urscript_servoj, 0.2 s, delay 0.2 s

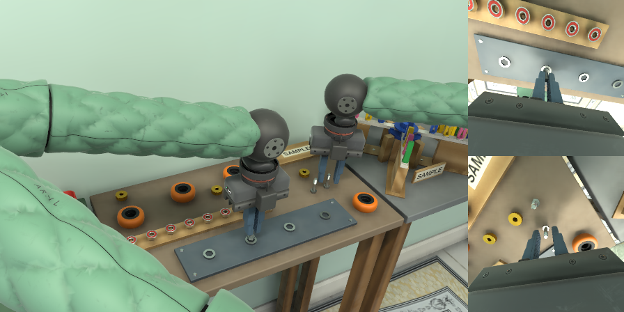R joints 91 25 -92 101 90 -88 85, 735 41 32, 0 0 -100, -15 -99 0, 24. L joints 120 57 -123 133 96 -74 91, 560 239 49, 0 0 -100, 36 -93 0, 6. Torso joints 463. Camera -78 365 667, 81 -10 -57, -9 -99 6
servoj([1.5834, 0.4338, -1.6074, 1.7680, 1.5712, -1.5382, 1.4798]) # right
rq_move(199) # right
servoj([2.0875, 0.9914, -2.1528, 2.3191, 1.6794, -1.2868, 1.5948]) # left
rq_move(241) # left
set_torso([0.463])

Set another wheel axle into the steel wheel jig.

servoj([1.5837, 0.4334, -1.6072, 1.7662, 1.5722, -1.5397, 1.4785]) # right
rq_move(255) # right
rq_move(255) # left
